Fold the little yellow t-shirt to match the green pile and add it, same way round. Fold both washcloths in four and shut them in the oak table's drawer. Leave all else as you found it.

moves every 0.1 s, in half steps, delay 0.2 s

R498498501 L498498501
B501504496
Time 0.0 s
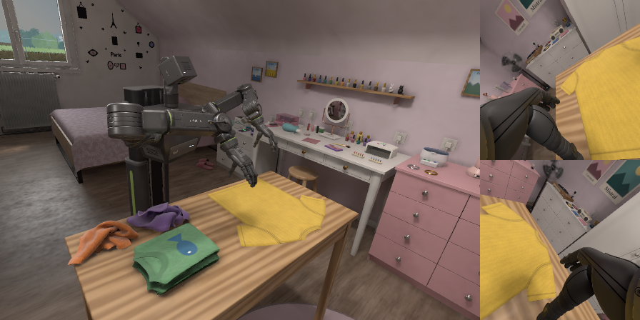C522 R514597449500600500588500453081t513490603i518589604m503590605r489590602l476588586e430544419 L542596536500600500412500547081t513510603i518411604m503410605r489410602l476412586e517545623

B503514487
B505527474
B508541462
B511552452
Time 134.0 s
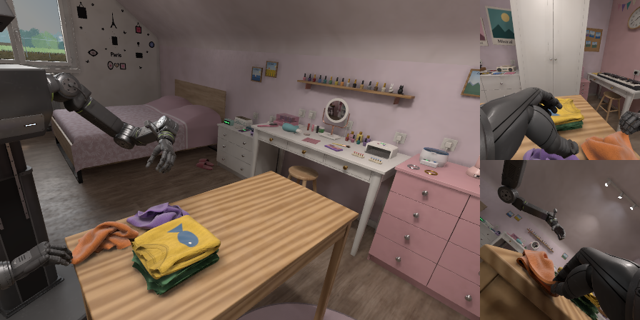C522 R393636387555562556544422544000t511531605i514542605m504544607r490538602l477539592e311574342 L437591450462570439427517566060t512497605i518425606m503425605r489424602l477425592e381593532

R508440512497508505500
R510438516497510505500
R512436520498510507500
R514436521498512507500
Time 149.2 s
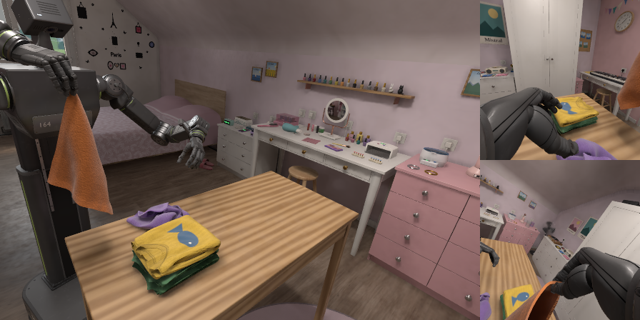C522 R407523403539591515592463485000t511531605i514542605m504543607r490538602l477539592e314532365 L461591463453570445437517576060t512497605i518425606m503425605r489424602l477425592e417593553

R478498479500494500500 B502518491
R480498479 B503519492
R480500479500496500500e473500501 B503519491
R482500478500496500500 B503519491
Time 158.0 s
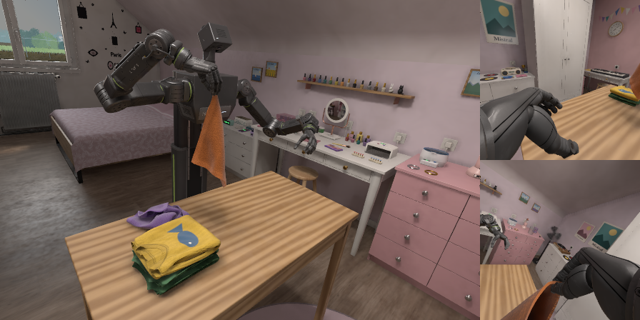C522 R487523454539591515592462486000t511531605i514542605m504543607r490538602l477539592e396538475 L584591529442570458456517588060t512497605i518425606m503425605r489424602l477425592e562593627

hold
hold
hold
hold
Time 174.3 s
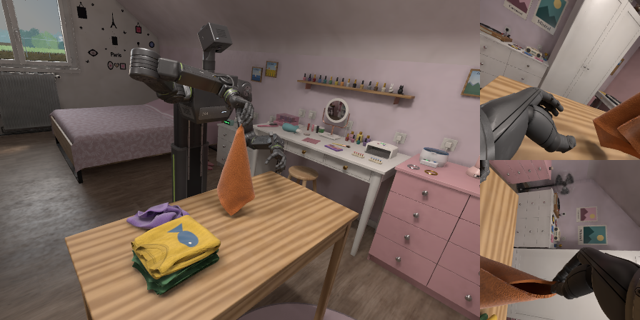C522 R512553470495570428596483477000t511531605i514542605m504543607r490538602l477539592e427510473 L551608513439534429424500565045t513489605i517432605m503432605r490431602l477429591e526613624

R501500504
R503500503
hold
hold
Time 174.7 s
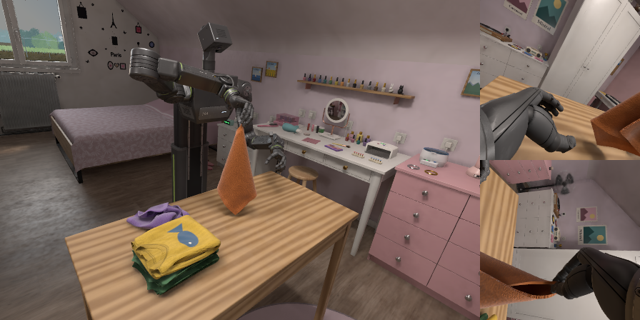C522 R512553470495570428596483477000t511531605i514542605m504543607r490538602l477539592e427510473 L551608513439534429424500565045t513489605i517432605m503432605r490431602l477429591e526613624

hold
hold
hold
hold
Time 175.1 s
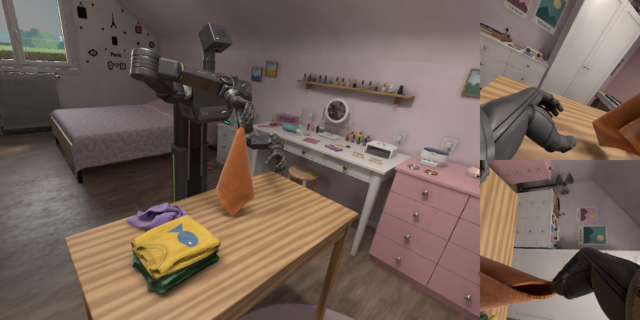C522 R513554471495570428596483477000t511531605i514542605m504543607r490538602l477539592e427510473 L551608513439534429424500565045t513489605i517432605m503432605r490431602l477429591e526613624

hold
hold
hold
hold
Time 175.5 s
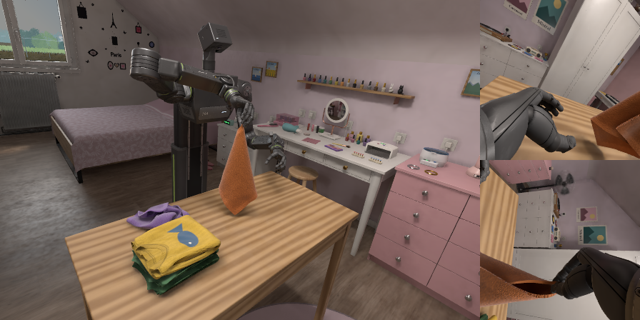C522 R513554471495570428596483477000t511531605i514542605m504543607r490538602l477539592e427510473 L551608513439534429424500565045t513489605i517432605m503432605r490431602l477429591e526613624

hold
hold
hold
hold
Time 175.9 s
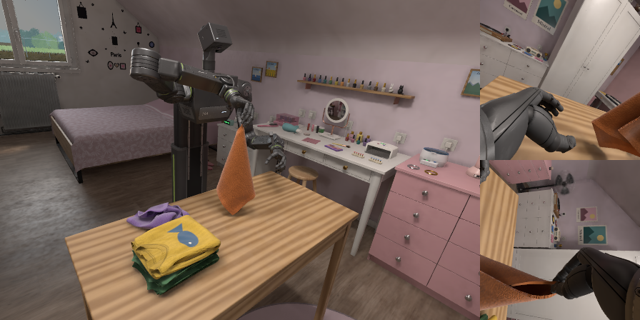C522 R513554471495570428596483477000t511531605i514542605m504543607r490538602l477539592e427510473 L551608513439534429424500565045t513489605i517432605m503432605r490431602l477429591e526613624

hold
hold
hold
hold
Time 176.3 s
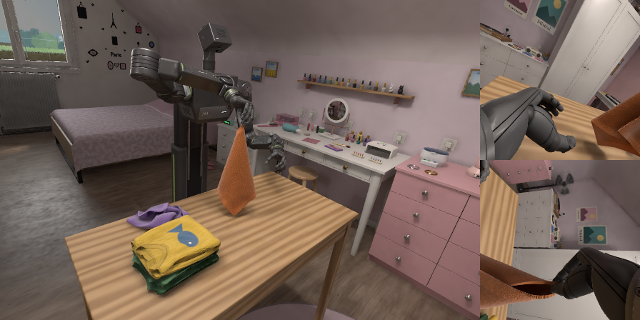C522 R513554471495570428596483477000t511531605i514542605m504543607r490538602l477539592e427510473 L551608513439534429424500565045t513489605i517432605m503432605r490431602l477429591e526613624

hold
hold
hold
hold
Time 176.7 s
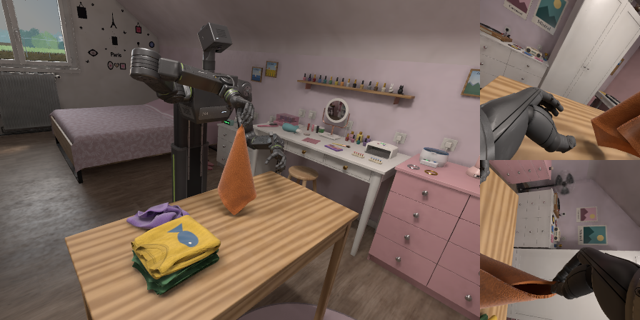C522 R513554471495570428596483477000t511531605i514542605m504543607r490538602l477539592e427510473 L551608513439534429424500565045t513489605i517432605m503432605r490431602l477429591e526613624

hold
hold
hold
hold
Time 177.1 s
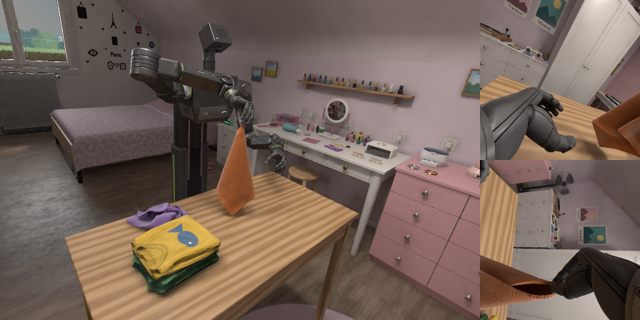C522 R513554471495570428596483477000t511531605i514542605m504543607r490538602l477539592e427510473 L551608513439534429424500565045t513489605i517432605m503432605r490431602l477429591e526613624

hold
hold
hold
L488494495t500496500i500504500m500505500r500504500l500506500
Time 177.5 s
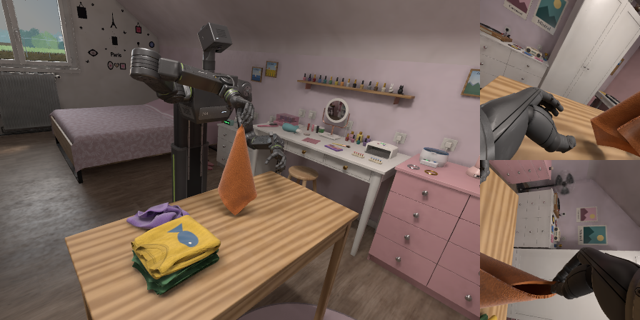C522 R513554471495570428596483477000t511531605i514542605m504543607r490538602l477539592e427510473 L551608513439534429424500565045t513489605i517432605m503432605r490431602l477429591e526613624

L480488487498502501500t500490500i500510500m500510500r500510500l500512500
L469482477t500497500i500501500m500501500r500506500l500506500
L462478473497502503500t500492498i500504499m500502499r500506500l500504500e496504478
L456478466t500498500i500504500m500504500l500503500e503502479
